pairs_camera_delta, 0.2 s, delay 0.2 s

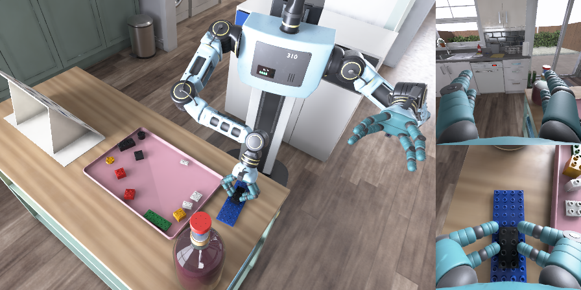R 63 187 986, -30 91 27, -90 -37 24, 24, tips 19 -21 109, 19 20 109, -19 21 109, -19 -21 108. L 370 5 630, -60 62 -51, -80 -44 40, 112, tips 19 66 131, 19 -66 131, -19 -66 131, -19 66 131. Base. Camera 1660, 6 -67 -74

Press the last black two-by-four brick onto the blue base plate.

R: position x=-1 y=-17 z=-17 rotation rx=-0.1 ry=+0.0 rz=+0.0 grip=+8 thumb thumb_x=+0 thumb_y=-3 thumb_z=+0 index index_x=+0 index_y=+4 index_z=+0 middle middle_x=+0 middle_y=+4 middle_z=+1 ring ring_x=+0 ring_y=-4 ring_z=+1 | L: position x=+0 y=+0 z=+0 | base forward=+0 left=+0 turn_left=+0.0
